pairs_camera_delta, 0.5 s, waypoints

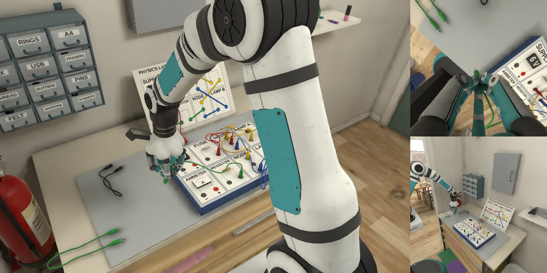R -110 103 873, -4 78 62, 90 -24 36, 1, tips 0 -8 146, 9 -2 147, 5 8 148, -5 7 147, -8 -2 146. Base. Camera 811, 1 -77 -63

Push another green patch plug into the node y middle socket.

position x=+92 y=-77 z=-26 rotation rx=-0.5 ry=+16.5 rz=+12.5 grip=-1 thumb thumb_x=+0 thumb_y=+16 thumb_z=-11 index index_x=-14 index_y=+3 index_z=-9 middle middle_x=-12 middle_y=-13 middle_z=-10 ring ring_x=+8 ring_y=-12 ring_z=-8 little little_x=+15 little_y=+6 little_z=-11 | base forward=+0 left=+0 turn_left=+0.0
